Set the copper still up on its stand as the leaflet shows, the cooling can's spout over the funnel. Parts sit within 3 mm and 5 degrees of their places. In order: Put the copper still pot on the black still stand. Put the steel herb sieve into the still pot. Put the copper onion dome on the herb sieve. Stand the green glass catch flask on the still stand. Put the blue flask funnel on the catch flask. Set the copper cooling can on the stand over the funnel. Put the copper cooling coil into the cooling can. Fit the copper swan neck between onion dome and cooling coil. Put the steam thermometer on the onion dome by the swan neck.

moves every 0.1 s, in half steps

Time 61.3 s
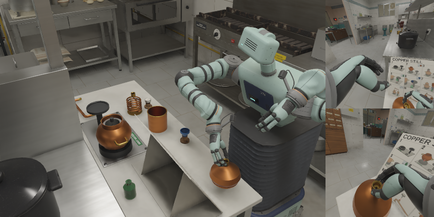C533 R554696458548582468445500417020t512522604i518554605m503554605e523661561 L576640437442576528543500590027t512480604i517441605m503440605e677641436

R445430536500518500500
R436428540500520500500
R434426542500520500500
R432428543500520500500
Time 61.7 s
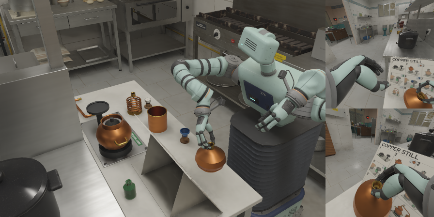C533 R540681466543582461433500426020t512522604i518553605m503554605e519651572 L575640437442576528543500590027t512480604i517441605m503440605e677641436

R432430543500522500500
R432428543500522500500
R432426543500522500500
R432426543500522500500
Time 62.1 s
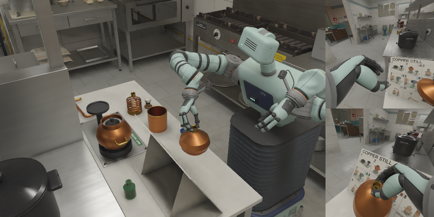C533 R525666474536582455421500438020t512522604i518553605m503554605e518643582 L575640437442576528543500590027t512480604i517441605m503440605e677641436

R432428543501522502500
R432430543501522502500
R432430543500522500500t504515496
R431430544500522500500
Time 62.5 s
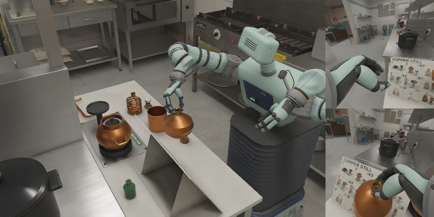C533 R509652483528582450412501453020t512522604i518553605m503554605e519635589 L576640437442576528543500590027t512480604i517441605m503440605e678641436

R429432545500522500500
R429438545498522501500
R423446547500524503500
R420456549501526502500
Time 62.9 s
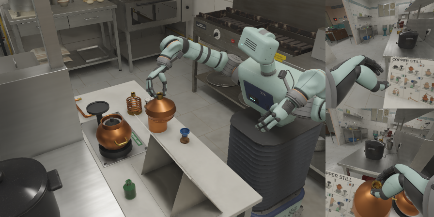C533 R491640493518582446405501469020t513521604i518554605m503554605e520630593 L576640437442576528543500590027t512480604i517441605m503440605e678641436

R418464553500528500500
R416474554498528501500
R413484554500528503500
R411490555501530502500t501515496
